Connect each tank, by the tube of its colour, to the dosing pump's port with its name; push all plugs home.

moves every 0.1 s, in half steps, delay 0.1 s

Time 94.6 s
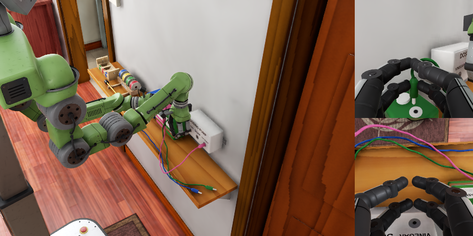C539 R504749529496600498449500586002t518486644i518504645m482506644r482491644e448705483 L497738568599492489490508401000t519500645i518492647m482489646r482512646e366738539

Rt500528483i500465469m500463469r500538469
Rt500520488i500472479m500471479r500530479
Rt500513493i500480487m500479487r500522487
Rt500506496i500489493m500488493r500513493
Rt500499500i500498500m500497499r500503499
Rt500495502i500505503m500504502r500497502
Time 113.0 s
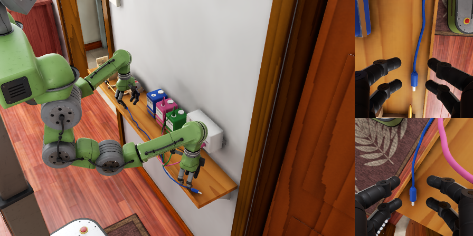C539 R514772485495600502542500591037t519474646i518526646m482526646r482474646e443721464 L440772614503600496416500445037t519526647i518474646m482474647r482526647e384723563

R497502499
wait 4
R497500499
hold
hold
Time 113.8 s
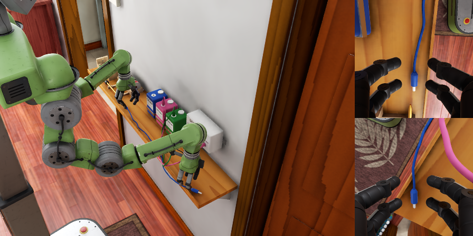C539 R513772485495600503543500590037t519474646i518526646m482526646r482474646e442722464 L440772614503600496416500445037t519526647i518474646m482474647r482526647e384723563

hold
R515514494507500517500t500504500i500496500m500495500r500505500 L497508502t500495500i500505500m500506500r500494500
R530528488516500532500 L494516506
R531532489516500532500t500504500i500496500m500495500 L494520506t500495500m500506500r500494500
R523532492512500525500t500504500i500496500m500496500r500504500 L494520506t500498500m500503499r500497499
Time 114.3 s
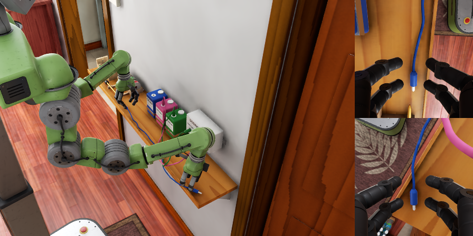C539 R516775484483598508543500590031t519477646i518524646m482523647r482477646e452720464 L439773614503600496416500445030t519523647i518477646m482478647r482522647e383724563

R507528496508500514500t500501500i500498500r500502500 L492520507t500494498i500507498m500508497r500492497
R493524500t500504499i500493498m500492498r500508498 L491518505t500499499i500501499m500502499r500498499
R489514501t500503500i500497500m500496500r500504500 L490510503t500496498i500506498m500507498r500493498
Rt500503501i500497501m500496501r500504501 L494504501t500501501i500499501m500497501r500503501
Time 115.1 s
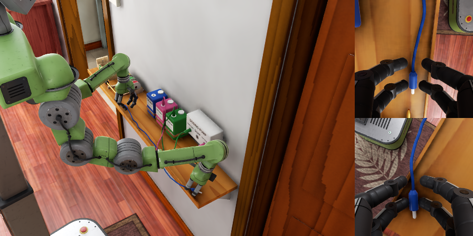C539 R518781483471595514543500590015t519485647i518516646m482514647r482485647e460718463 L438778616503600496416500445019t519518646i518483646m482484646r482516646e382725563

Rt500505500i500496500m500500499r500499500 Li500499500
Rt500505500i500495500m500500499r500500499
Rt500505500
Rt500505500i500496500
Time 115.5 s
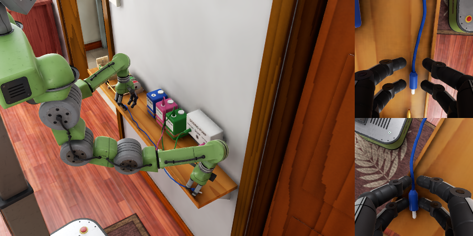C539 R518781483471595514543500590004t519491647i518511646m482513646r482485646e460718463 L438778616503600496416500445022t519519647i518481647m482481647r482519646e383725563

Ri500495500m500501500r500499500
Rt500501500i500499500m500499500r500500501
Rt500504498i500494497m500494498r500506498
Rt500503498i500496497m500495499r500504499
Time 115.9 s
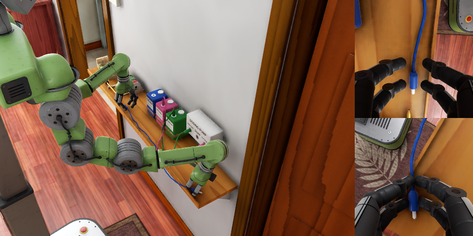C539 R518781483471595514543500590000t519494647i518508647m482513646r482485646e460718463 L438778616503600496416500445022t519519647i518481647m482481647r482519646e382725563

Ri500496498
R502504499r500504499
R516504500498500497500
R532504500495500491500
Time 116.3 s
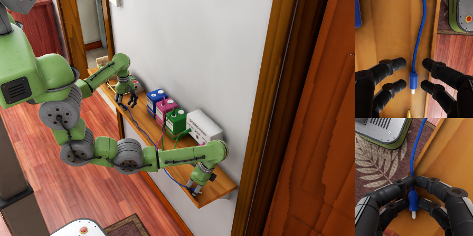C539 R518781483471595514543500590000t519495646i518508646m482512646r482485646e460718463 L438778616503600496416500445022t519519647i518481647m482481647r482519646e382725563

R537506500493502483500
R532504500490502478500
R518500499493502483500t500498499i500500499m500500499r500502499
R504496500t500491500i500507500m500504500r500498500
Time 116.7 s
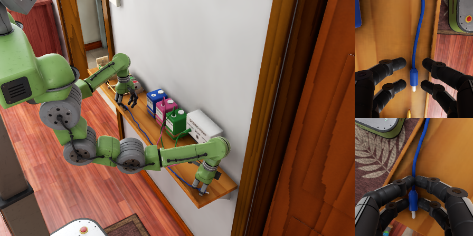C539 R526782483482598509544500590000t519495646i518508646m482512646r482485646e461719464 L438778616503600496416500445022t519519647i518481647m482481647r482519646e383725563

Rt500486500i500512500m500507500r500495500
Rt500488501i500511501m500507501r500494501
Rr500496501
Rm500502500
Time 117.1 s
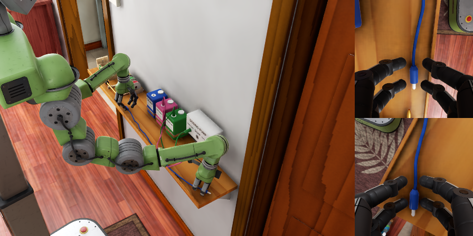C539 R527781483485598508545500589019t519482646i518517646m482518646r482482646e460720464 L438778616503600496416500445022t519519647i518481647m482481647r482519646e382725563

hold
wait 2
L497500499
hold
hold
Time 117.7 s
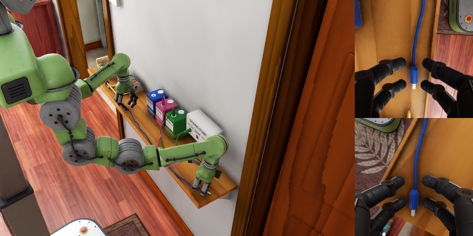C539 R527781483485598508545500589024t519480647i518520647m482520646r482480647e460720464 L438777616503600496416500445022t519519647i518481647m482481647r482519646e382725563

L497502499
hold
R497504502498502497500t500501500i500499500m500499500r500501500 L502508496500496500500
R491508505495506491500 L510520490500492500500
R488510507493510488500 L512526489500494500500
R487510505492512486500 L507528492
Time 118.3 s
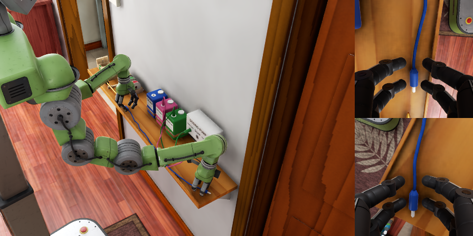C539 R526782484488599507546500589023t519481647i518519647m482519646r482480647e458721465 L439779615503600496418500443022t519519647i518481647m482481647r482519646e383725563

R489510504493508488500 L501522497
R492510502497504495500 L499512498
Rr500499500
hold
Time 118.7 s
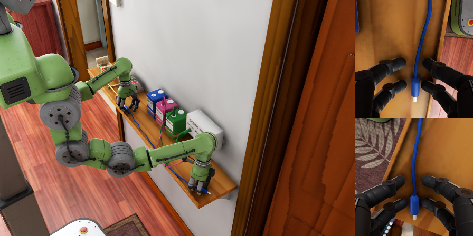C539 R525782484496600503552500586022t519481647i518519646m482519646r482482646e452724465 L440782614503600497419501442022t519519647i518481647m482482646r482519646e383726562

Rt500505500i500495500m500496500r500504500 Lt500495500i500505500m500504501r500496501
Rr500504501
Rt500505500i500495500 Lt500495500i500505500m500505500
Rt500505500i500495500m500496500r500504500 Lt500495500i500505500m500506500r500494500
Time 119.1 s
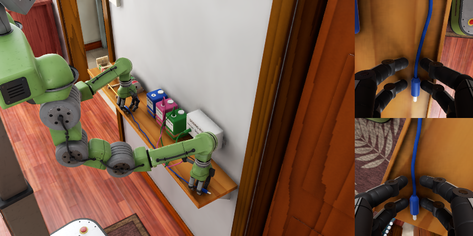C539 R525782484496600503552500585014t519485647i518515647m482516646r482484646e452724465 L441782614503600497419501442014t519515647i518485647m482484647r482518647e383726562

Rt500505500i500495500m500496500r500505500 Lt500495500i500505500m500506500r500494500
Rt500505500i500495500m500496500 L497512499t500495500i500505500m500505500
Rt500505500i500495500m500499500r500501500 Lt500495500i500505500m500501500r500499500
R498508501t500505500i500495500m500501500r500499500 Lt500495500i500505500
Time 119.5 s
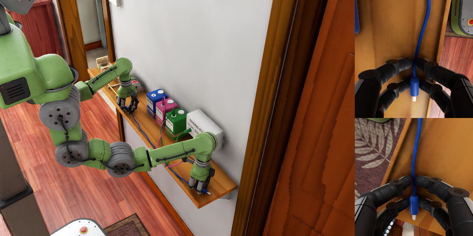C539 R525782484496600503552500585002t519491647i518509647m482514647r482486647e452724465 L441782614503600497419501442003t519509647i518490647m482488647r482516647e384726562

Rt500505500i500494500 Lt500494500i500505500
Rt500507499i500493499 Lt500494500i500506500
Rt500507499i500492499 Lt500494499i500507499
Rt500510495i500486493m500490496r500510496 Lt500491495i500512494m500510496r500490496
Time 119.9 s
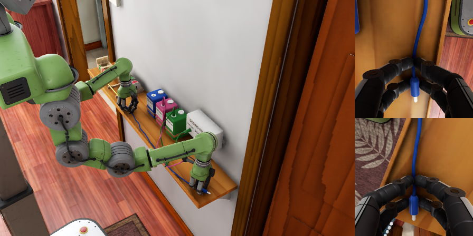C539 R525782484496600503552500585000t519493648i518508648m482514646r482485646e452724465 L441782614503600497419501442000t519506648i518492648m482488647r482516647e384726562

Rt500524486i500468480m500471485r500529485 Lt499477487i500531481m500529485r500471486
Rt500534475i500454463m500457471r500542471 Lt499467477i500544465m500543470r500457472
Rt500536473i500452459m500456467r500544468 Lt500465474i500547459m500546465r500454467
Rm500457468
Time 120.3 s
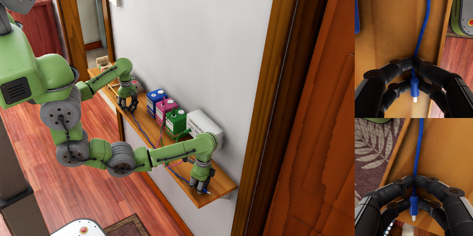C539 R525783484496600503552500585000t519495647i518506647m482511645r482488645e453724465 L441782614503600497419501442000t519503647i518494647m482490646r482513646e383726562

Rt500534475i500455461 Li500547460
hold
hold
R495484496 L495484496
R496462493 L494458494496498498500
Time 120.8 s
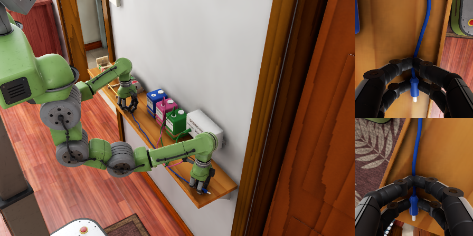C539 R525782484496600503552500586000t519496647i518505647m482511645r482488645e452724465 L440782614503600496419500442000t519503647i518493648m482490646r482513645e383726562

R495446496500494500500 L502438496489494485500
R489440501500486500500 L510438497481490474500
R486434512500476500500 L518436499476488466500
R484432521499468503500e503456510 L521438500474488462500e486490524
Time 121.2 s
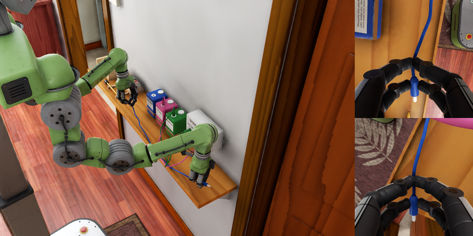C539 R524770484496600503545499589000t519496647i518505647m482511645r482488645e452721465 L443769612517598487422505437000t519503647i518493648m482490646r482513645e381723563

R484432525499466503500t499534475e507470508 L522440499474488462500e485492522
R484432525501466502500 L525440499473488460500
R484434528501466502500 L524440498473486460500
R480436530499466503500 L523440496474486462500
